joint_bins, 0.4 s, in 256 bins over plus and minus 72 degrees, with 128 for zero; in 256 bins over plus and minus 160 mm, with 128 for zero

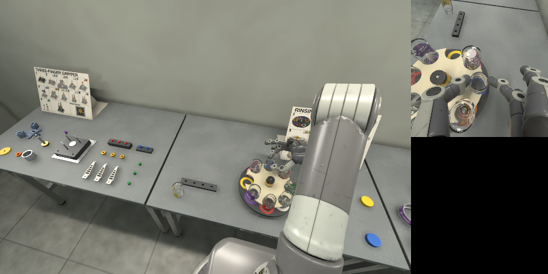R joints 1 46 -26 101 32 90 -91, 570 -14 133, -4 67 -74, 100 8 3, 34, tips 0 -30 175, 30 95 176, 0 27 178, -30 94 176. Torso joints 747. Base. Camera 16 176 854, 64 17 -75, 25 -97 0

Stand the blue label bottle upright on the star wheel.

128 129 128 128 129 128 128 33 128 128 128 128 128 128 128 128 128 128 128 128 128 128 128 128
